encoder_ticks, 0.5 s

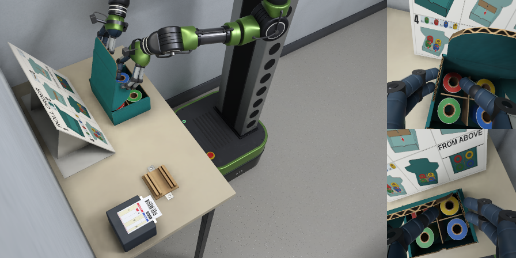R joints -13 -2 104 35 -61 98, 569 -71 203, 50 0 -86, -18 -98 -11, 37, tips 0 -27 145, 12 26 146, -12 27 147. L joints -14 -6 103 38 -51 83, 565 69 189, 65 1 -76, 9 -99 7, 31, tips 0 20 145, 12 -25 147, -12 -30 146. Torso joints 829. Base. Camera 879 905 1152, -35 -46 -82, -84 54 6
1904,2030,3227,2448,1359,3161,37,0,-27,145,12,26,146,-12,27,147,1888,1976,3215,2482,1472,2995,31,0,20,145,12,-25,147,-12,-30,146,829,0,0,2048

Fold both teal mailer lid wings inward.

1903,2031,3225,2448,1360,3161,33,0,-27,145,12,26,146,-12,20,146,1942,1925,3108,2801,1554,2422,22,0,11,145,12,-26,147,-12,-30,146,829,0,0,2048
